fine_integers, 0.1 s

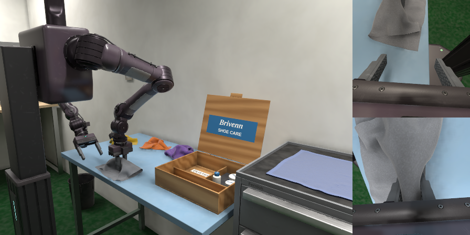R 291 -30 21, 0 0 -100, 100 0 0, 26. L 238 164 49, 0 -74 -67, -100 0 0, 90. Base. Camera -363 -1035 523, 71 68 -21, 69 -72 0
29073,-2957,2072,22188,22209,-74,2598,23841,16406,4920,17250,-17262,7620,8975,0,0,0

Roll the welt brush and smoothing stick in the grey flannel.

29929,-2885,2121,22180,22214,-52,1613,23849,16421,4912,17251,-17260,7617,8975,-10,-4,-1
